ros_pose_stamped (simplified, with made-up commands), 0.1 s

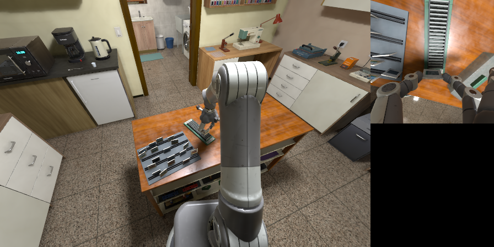R 617 -38 126, 3 -4 -100, 57 -82 5, 45, tips 0 -35 176, 30 127 155, 0 34 179, -30 127 155. Camera 20 150 832, 68 -5 -73, -7 -100 0
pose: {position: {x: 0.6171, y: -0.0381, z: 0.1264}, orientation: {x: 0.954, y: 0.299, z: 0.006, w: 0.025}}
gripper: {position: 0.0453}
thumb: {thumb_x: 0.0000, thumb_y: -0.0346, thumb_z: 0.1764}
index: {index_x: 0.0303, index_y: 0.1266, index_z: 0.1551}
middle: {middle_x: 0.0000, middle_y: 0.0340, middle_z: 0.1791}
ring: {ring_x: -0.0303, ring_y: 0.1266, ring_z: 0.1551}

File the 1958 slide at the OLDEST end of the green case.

pose: {position: {x: 0.6206, y: -0.0536, z: 0.1245}, orientation: {x: 0.953, y: 0.303, z: 0.007, w: 0.029}}
gripper: {position: 0.0302}
thumb: {thumb_x: 0.0000, thumb_y: -0.0284, thumb_z: 0.1751}
index: {index_x: 0.0303, index_y: 0.1258, index_z: 0.1549}
middle: {middle_x: 0.0000, middle_y: 0.0244, middle_z: 0.1768}
ring: {ring_x: -0.0303, ring_y: 0.1258, ring_z: 0.1549}
